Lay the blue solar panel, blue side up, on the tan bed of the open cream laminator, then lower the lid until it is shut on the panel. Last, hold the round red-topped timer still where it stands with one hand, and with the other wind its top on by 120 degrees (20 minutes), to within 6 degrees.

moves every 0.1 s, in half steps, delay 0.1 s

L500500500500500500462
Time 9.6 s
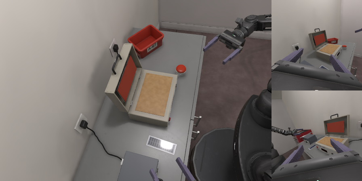C560 R574695405421512439440508579110e694660402 L504695281456516588587535536110e600632217

L498500501499498498500
L496500504498496496500
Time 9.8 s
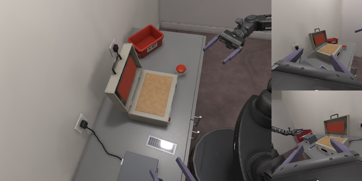C560 R574695405421512439440508579110e694660402 L504695281456516588587535536110e600632217

L488502512499492494500
L482504518497488490500
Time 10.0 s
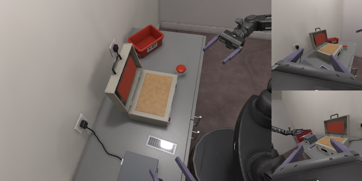C560 R574695405421512439440508579110e694660402 L503696282455518587586533538103e600631218

L475506526495484485500
L467508532493478481500
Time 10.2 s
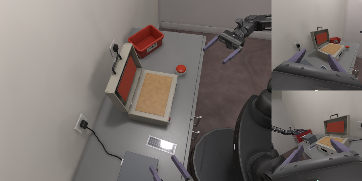C560 R574695405421512439440508579110e694660402 L502696283452520586586531541090e600630219

L462510537492474479500
L462512537494474479500
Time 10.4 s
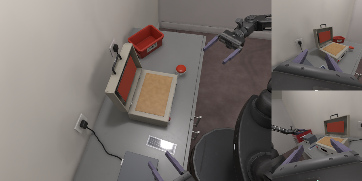C560 R574695405421512439440508579110e694660402 L497697288446527580584525548072e601629221

L462518537494472479500
L462520537493472477500
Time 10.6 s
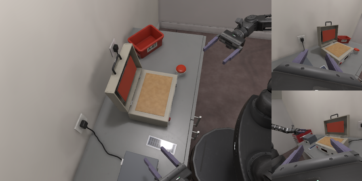C560 R574695405421512439440508579110e694660402 L494698291442532575582520554072e600628222

L469524536493472477500
L476530537492474479500
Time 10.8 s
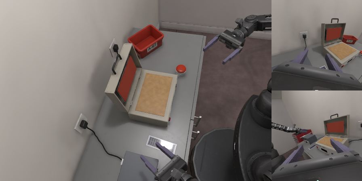C560 R574695405421512439440508579110e694660402 L490701295438540568577515562072e598627225

L486536534493476481500
L494536532494478483500
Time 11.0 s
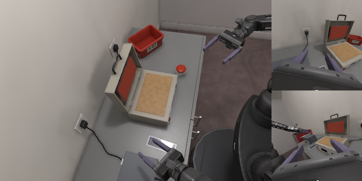C560 R574695405421512439440508579110e694660402 L487704299435547560572510569072e595625230

L499536530494480483500
L503536523495482485500
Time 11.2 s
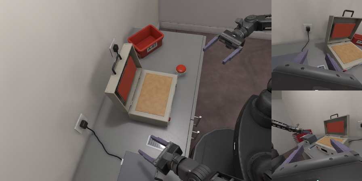C560 R574695405421512439440508579110e694660402 L486709304434554552565507576072e592623235

L509536518496484488500
R501498497 L514538515496486488500
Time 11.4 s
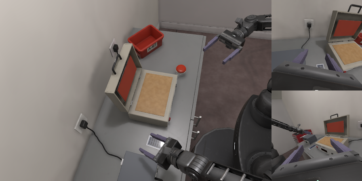C560 R574695405421512439440508579110e694660402 L487713307434558547561505579072e590622240

L513538513496486488500
L523550515496484487500
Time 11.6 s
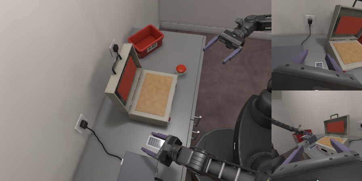C560 R574695405421512439440508579110e694660402 L488718308434562543557503582072e588621244

L537568517495480485500
L545582514495478485500e508496643
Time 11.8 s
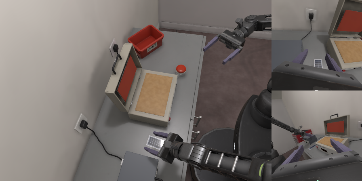C560 R574695405421512439440508579110e694660402 L490722310435565539553502584072e588619253

L550584511495480485500e509510640
L547574510496484487500e511518617
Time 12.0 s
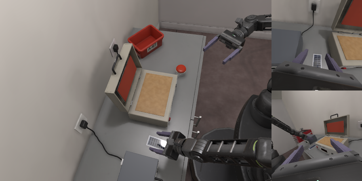C560 R574695405421512439440508579110e694660402 L496733312436571531545501590072e589619269

L539562507496488488500e510522593
L529544504497492490500e510520564
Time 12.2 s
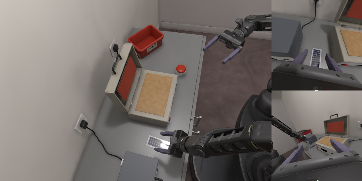C560 R574695405421512439440508579110e694660402 L500739313438573527541501591072e590620282

L517526503499494494500
L509512500
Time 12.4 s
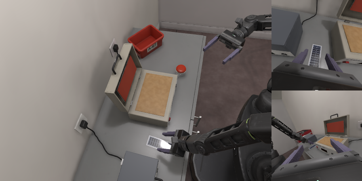C560 R574695405421512439440508579110e694660402 L504745314440576524537500593072e591623290

L504504498
hold
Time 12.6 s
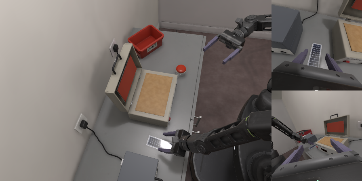C560 R574695405421512439440508579110e694660402 L505746314440576523536500593072e591624292

hold
hold
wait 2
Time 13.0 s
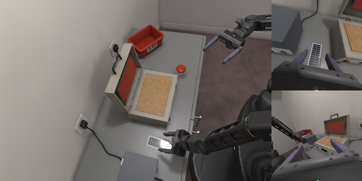C560 R574695405421512439440508579110e694660402 L505746314440577523536500593072e591624292

L498498496
hold
hold
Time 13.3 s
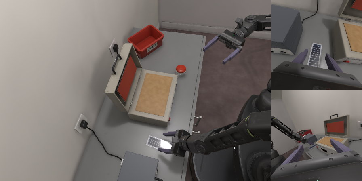C560 R574695405421512439440508579110e694660402 L504746314440577523536500593072e591623292

hold
L497508499
L493520499e490516529
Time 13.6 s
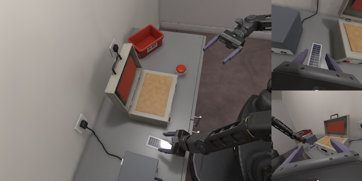C560 R574695405421512439440508579110e694660402 L504746314440577523536500593072e591623292

L489536501e482530554
L486546503e476542570
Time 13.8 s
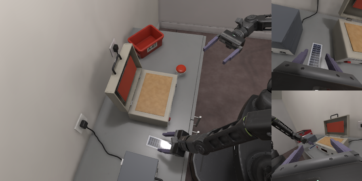C560 R574695405421512439440508579110e694660402 L504748314440577523536500593072e590625295

L487544502500498500500e481544565
L493536499e490540552
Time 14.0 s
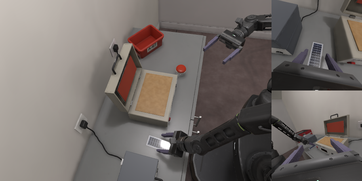C560 R574695405421512439440508579110e694660402 L502753314440577523536500593072e587630302

L496524497e496532538
L499516498e500522527
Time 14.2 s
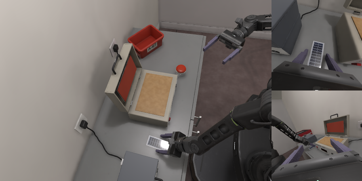C560 R574695405421512439440508579110e694660402 L501758314440577522535500594072e586634308

Le499514516
L499512498499500498474
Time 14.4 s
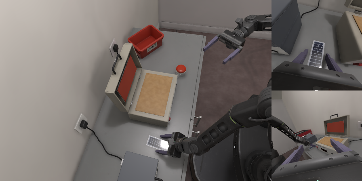C560 R574695405421512439440508579110e694660402 L501759314439576523535500594072e586636311

hold
hold
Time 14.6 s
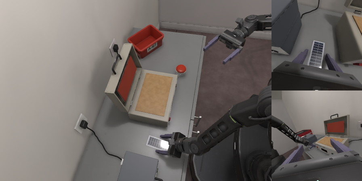C560 R574695405421512439440508579110e694660402 L501759314439576523535500594072e586636312

hold
hold
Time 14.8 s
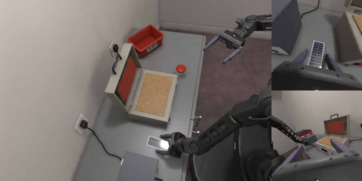C560 R574695405421512439440508579110e694660402 L501759314439576523535500594072e586636312

hold
hold
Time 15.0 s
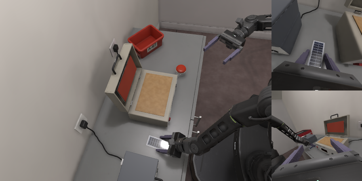C560 R574695405421512439440508579110e694660402 L501759315439576523535500594055e587636312

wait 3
L499502498
L499490498499502498500e508492494
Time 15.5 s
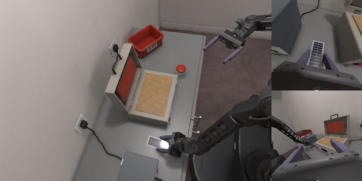C560 R574695405421512439440508579110e694660402 L501759315439576523535500594055e587636312

L500470500500510500500e512480479
L503452501500520500500e506462450
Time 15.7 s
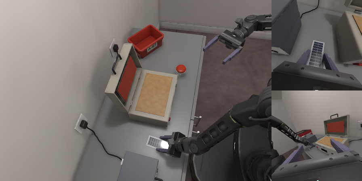C560 R574695405422512439440508579110e694660402 L501758315440577523536500593055e587636311

L503444501500528500500e496448419
L504440503502534499500e487446393
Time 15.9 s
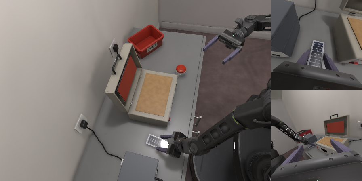C560 R574695405422512439440508579110e694660402 L501753315442577527542500591055e588632306

L504440503502538499500e486450373
L504440504500538500500
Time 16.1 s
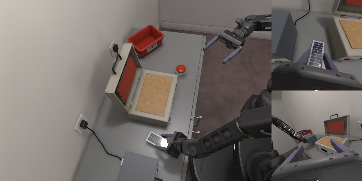C560 R574695405422512439440508579110e694660402 L501747316446577534554500584055e587625295

L504438503500538500500
L504438504501540502500
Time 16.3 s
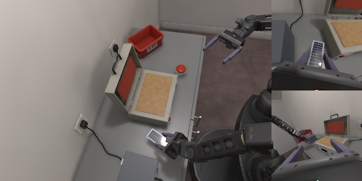C560 R574695405422512439440508579110e694660402 L502740316451577542565500576055e586621280

L502446513501538502500
L503456530500538500500
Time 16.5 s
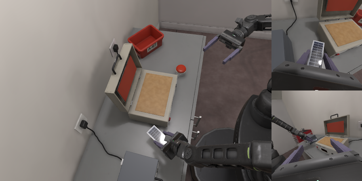C560 R574695405422512439440508579110e694660402 L502733317458576549576500566055e586619267

L502468548497540499500
L499478565498540501500
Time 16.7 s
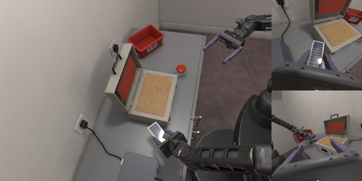C560 R574695405422512439440508579110e694660402 L502728320465576554584500554055e586619268

L497488584500538500500
L496496596502538499500
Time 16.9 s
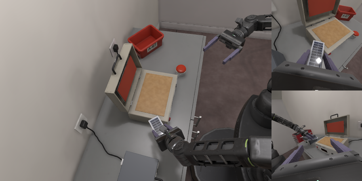C560 R574695405421512439440508579110e694660402 L502726325471577557590500544055e584620273

L496500600502538499500
L496500600501538502500
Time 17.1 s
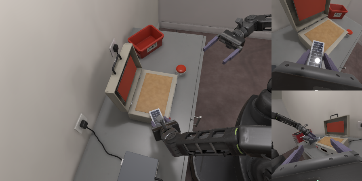C560 R574695405421512439440508580110e694660402 L501725338483577561596500527055e580623281

L496500600501538502500
L493498599503536501500e458552563
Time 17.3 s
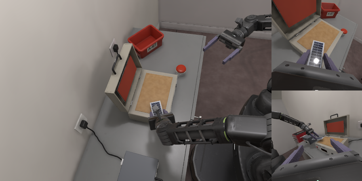C560 R574695405421512439440508580110e694660402 L501725349492577563599500513055e575627288

L493500599503536501500e457558562
L494504597503536501500e455564553
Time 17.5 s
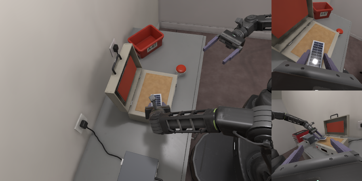C560 R574695405421512439440508580110e694660402 L500726360501577563600500499055e571633295

L496512582503530501500e458564545
L496518564503522501500
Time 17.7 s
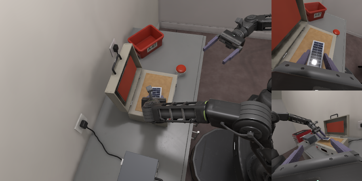C560 R574695405421512439440508580110e694660402 L500726371510577563599499484055e566640302

L497516544503514501500
L499510525
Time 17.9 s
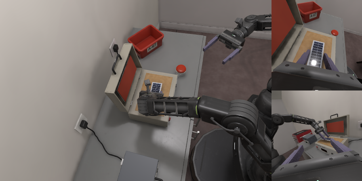C560 R574695405421512439440508580110e694660402 L499729379516577562597499475055e562647306

L500502509503502501500
hold
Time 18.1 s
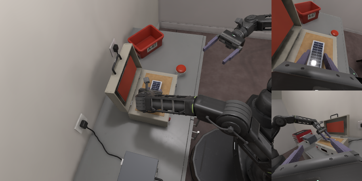C560 R574695405421512439440508579110e694660402 L499730382518577562596500473055e560650307

L501498497500500500500
hold
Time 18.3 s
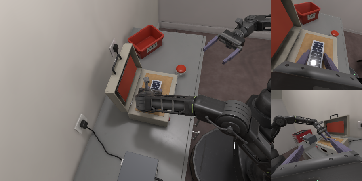C560 R574695405421512439440508579110e694660402 L499730382518576562596500472055e560650307

hold
L501504497
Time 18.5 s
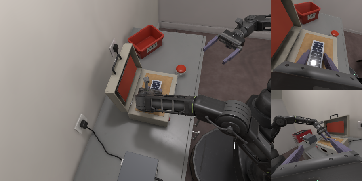C560 R574695405421512439440508579110e694660402 L499730382518577562596500472055e560650307

L501510497
L501514497
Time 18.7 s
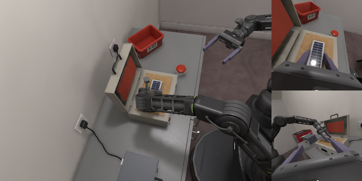C560 R574695405421512439440508579110e694660402 L499731382518577562596500472055e560651307

L501514497
L502512499
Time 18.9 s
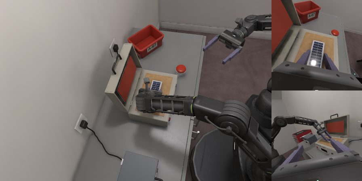C560 R574695405421512439440508579110e694660402 L499732382518577562596500472055e559651307

L502508499501500502517
L501504497
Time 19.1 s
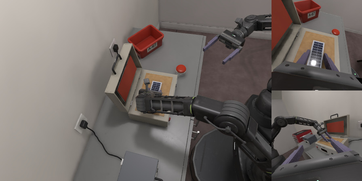C560 R574695405421512439440508579110e694660402 L499734382518577562596500472055e559652308

hold
hold
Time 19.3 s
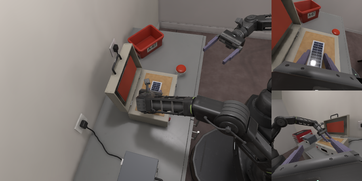C560 R574695405421512439440508579110e694660402 L499734383518576562596500472055e559652308

hold
hold
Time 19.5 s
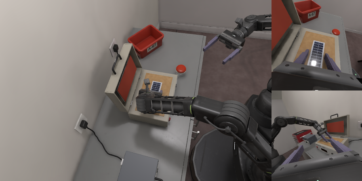C560 R574695405422512439440508579110e694660402 L499734383517576562596500472065e559652308

L503504496498500501500
hold
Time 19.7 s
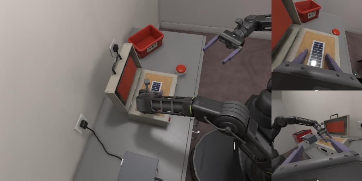C560 R574695405422512439440508579110e694660402 L499734382518576562596500472072e559652308

hold
L501494497
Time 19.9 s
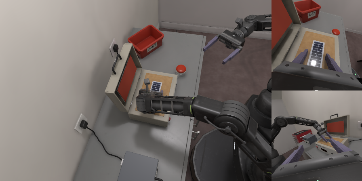C560 R574695405421512439440508579110e694660402 L499734382518577562596500473072e559652308

L499480498499500503460
L496458500499500507460
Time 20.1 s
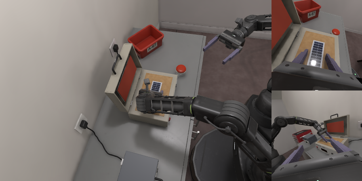C560 R574695405421512439440508579110e694660402 L499734382518577562596500473072e559652308

L488440499498498514460
L476432501498494523500
